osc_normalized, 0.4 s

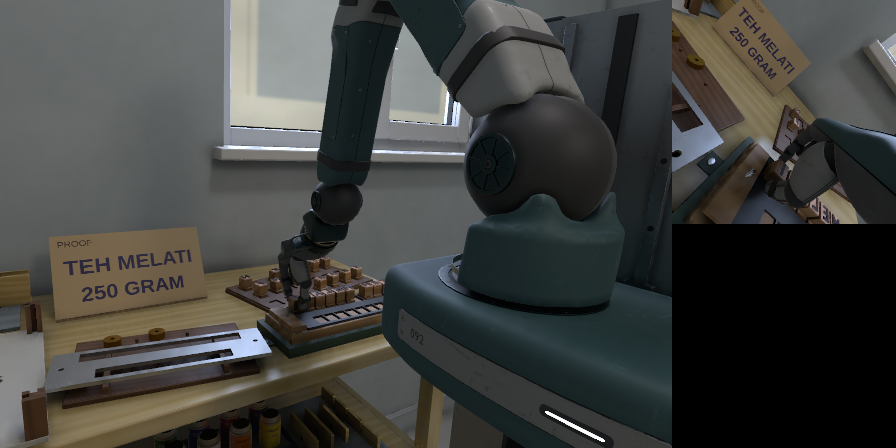R 21 -457 60, -8 -2 -100, 0 -100 2, 16, tips 15 25 124, 15 69 125, 7 44 65. Base. Camera 411 210 365, -57 -80 -20, -82 57 5

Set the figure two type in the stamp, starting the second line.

[0.008, -0.003, 0.149, 0.000, 0.000, 0.000, 0.63, 0.000, 0.000, 0.000, 0.000, 0.000, 0.000, 0.000, 0.010, 0.038, 0.000, 0.000, 0.000]
